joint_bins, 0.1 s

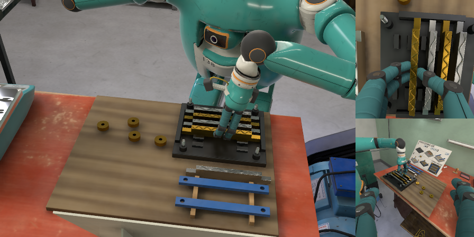R joints 21 67 95 143 -45 86 -88, 247 -266 317, 63 71 -32, 78 -58 23, 126, tips 0 -75 146, 12 74 147, -12 74 147. L joints 96 61 -49 119 -90 92 -86, 459 96 54, 6 -21 -98, -96 -27 0, 7, tips 0 11 144, 12 -14 147, -12 -13 147. Torso joints 345. Base. Camera 1238 272 725, -73 -27 -63, -38 93 3

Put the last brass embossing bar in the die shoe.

128 128 128 128 128 128 128 255 128 128 128 128 128 128 128 128 128 128 128 128 128 128 128 128 19 128 128 128 128 128 128 128 128 128 128 128 128 128
